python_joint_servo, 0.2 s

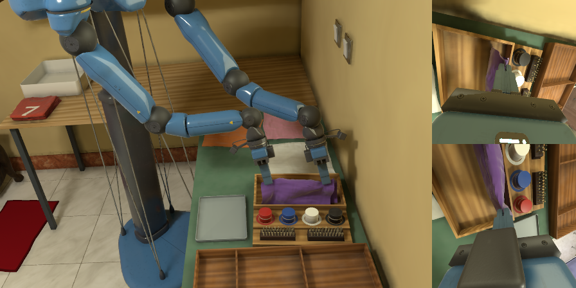R joints -37 28 68 -20 -82 -4, 589 71 894, 39 -12 -91, 58 -74 35, 2. L joints 0 39 50 7 -66 -141, 742 189 895, 39 -11 -91, 57 -75 34, 2. Torso joints 734. Base. Camera 1308 -825 1798, -61 57 -54, 72 69 -9
right.servo_j([-0.641, 0.497, 1.194, -0.343, -1.438, -0.062])
right.gripper.move(0.002)
left.servo_j([-0.002, 0.681, 0.881, 0.121, -1.159, -2.466])
left.gripper.move(0.002)
torso.move(0.734)
base.move(0.000, 0.000, 0.000)

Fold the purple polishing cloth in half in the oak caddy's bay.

right.servo_j([-0.665, 0.496, 1.172, -0.344, -1.424, -0.031])
left.servo_j([0.017, 0.652, 0.906, 0.129, -1.157, -2.487])
left.gripper.move(0.001)
